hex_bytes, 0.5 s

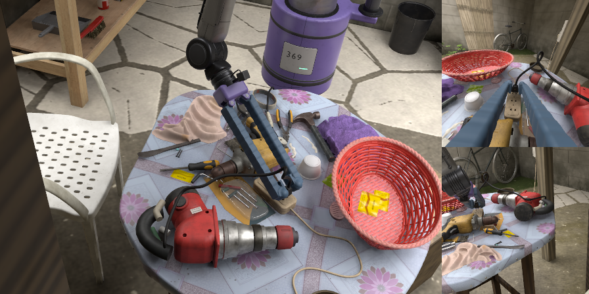R 246 974 879, 54 52 -66, -77 0 -64, 25. Camera 1047, 6 69 72, 100 -8 0

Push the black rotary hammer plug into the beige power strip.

7EC805803800800800FFF
